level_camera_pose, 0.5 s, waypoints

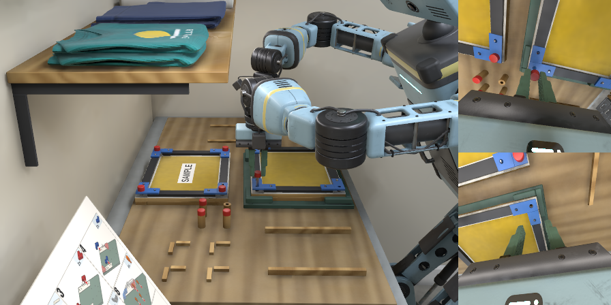R 104 537 1454, 0 100 0, 3 0 100, 40. L 69 551 1184, 0 100 0, 100 0 -2, 16. Base. Camera 655, 0 39 92, 100 1 0
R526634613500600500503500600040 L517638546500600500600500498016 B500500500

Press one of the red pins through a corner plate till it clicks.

L517640546500600500600500498000
